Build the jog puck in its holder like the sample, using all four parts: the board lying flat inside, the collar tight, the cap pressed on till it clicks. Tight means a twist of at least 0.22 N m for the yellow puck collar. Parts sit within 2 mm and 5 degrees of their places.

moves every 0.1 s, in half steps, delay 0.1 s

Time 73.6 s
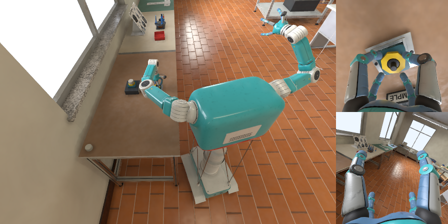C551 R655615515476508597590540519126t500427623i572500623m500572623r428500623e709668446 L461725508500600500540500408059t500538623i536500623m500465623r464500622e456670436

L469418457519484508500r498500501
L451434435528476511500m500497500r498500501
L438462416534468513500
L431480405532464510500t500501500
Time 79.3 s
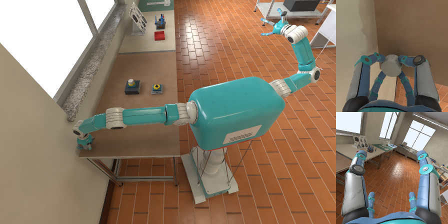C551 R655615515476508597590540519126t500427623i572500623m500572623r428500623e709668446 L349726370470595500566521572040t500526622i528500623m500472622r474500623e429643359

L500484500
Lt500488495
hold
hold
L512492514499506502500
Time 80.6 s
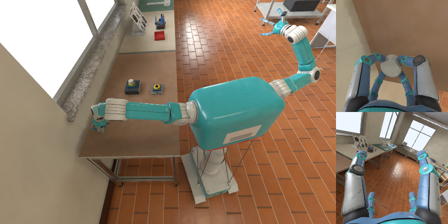C551 R655615515476508597590540519126t500427623i572500623m500572623r428500623e709668446 L372715398465593507581526552040t500526622i528500623m500472622r474500623e436624356

L576486593499526497500
L577488591499526497500
L577488591501526498500
L575488590501524498500
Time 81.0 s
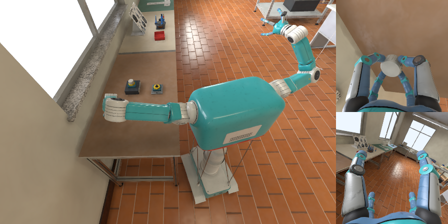C551 R655615515476508597590540519126t500427623i572500623m500572623r428500623e709668446 L389713419468594513590526535040t500526622i528500623m500472622r474500623e436624356

L574488592501524498500
L576488593501526498500
L574488592501526498500i479499491r521499491
L575488590501526498500i479499491r521499491
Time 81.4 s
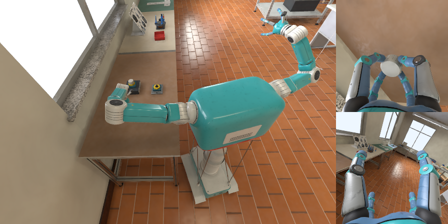C551 R655615515476508597590540519126t500427623i572500623m500572623r428500623e709668446 L406710439472594519595525517040t500526622i528500623m500472622r474500623e431632361

L577488591503526499500i479499491r520499491
L575488590503524499500i479499491r520499491
L576488593501524498500i479498491r521498491e490562579
L576488593502526501500i479498491r521498491
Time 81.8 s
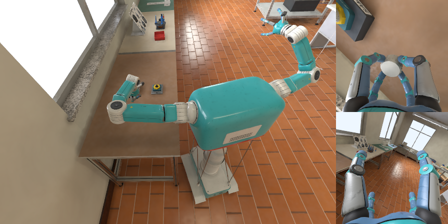C551 R655615515476508597590540519126t500427623i572500623m500572623r428500623e709668446 L423708459477594525597524498040t500526622i528500622m500472622r474500623e427647372

L575488590502526501500i479498491r520498491
L575488590502524501500i479498491r520498491
L576490593502524501500i479498491r520498491
L576496593498526499500i479498491r520498491
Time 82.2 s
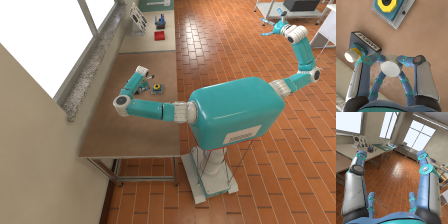C551 R655615515476508597590540519126t500427623i572500623m500572623r428500623e709668446 L439706480482594530595524480040t500526622i528500622m500472622r474500623e428658392

L575500590494526498500i479498491r520498491
L570504584494524498500i479498491r520498491
L564508576492520498500i479498491r520498491
L549508557494516498500i479498491r520498491
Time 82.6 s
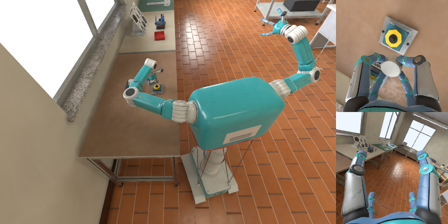C551 R655615515476508597590540519126t500427623i572500623m500572623r428500623e709668446 L455707499489595528590522462040t500526622i528500622m500472622r474500623e436664414

L532504537497512497500i479498491r520498491
L516500517i479498491r520498491
Li479498491r520498491
Li479498491r520498491
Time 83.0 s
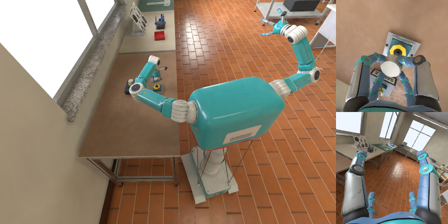C551 R655615515476508597590540519126t500427623i572500623m500572623r428500623e709668446 L462708507492596526587519455040t500526622i528500622m500472622r474500623e443665424

Li479498491r520498491
Li479498491r520498491
Li479498491r520498491
L501506498499500502500i479498491r520498491
L498522499497500501500i479498491r520498492
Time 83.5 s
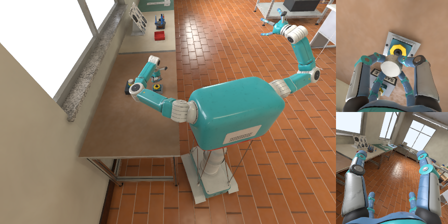C551 R655615515476508597590540519126t500427623i572500623m500572623r428500623e709668446 L461708507492596526587519455040t500526622i528500622m500472622r474500623e443665424

L498534499i479497491r520497492
L498536499i479497491r520497492
L499532497i479497491r520497491
L501526498i479497491r520497491
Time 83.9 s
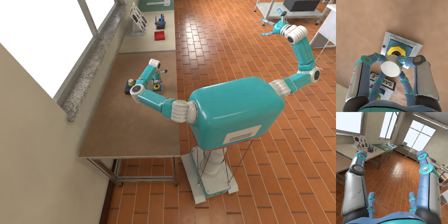C551 R655615515476508597590540519126t500427623i572500623m500572623r428500623e709668446 L461716507492596525587519455040t500526622i528500622m500472622r474500623e444668424

L501516498i479497491r520497491
L500506500i479497491r520497491
Li479497491r520497491
L501496498i479497491r520497491
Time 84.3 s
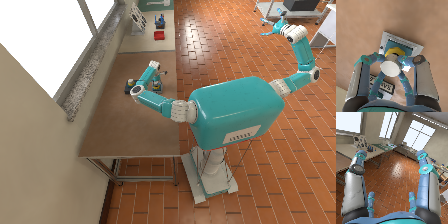C551 R655615515476508597590540519126t500427623i572500623m500572623r428500623e709668446 L461720507492596525587519455040t500526622i528500622m500472622r474500623e444670424

Li479497491r520497491
L501496498i479497491r520497492
L501500498i479497491r520497492
L501502498i479497492r520497492
L501504498i479497492r520497492
L500506500i479497491r520497491
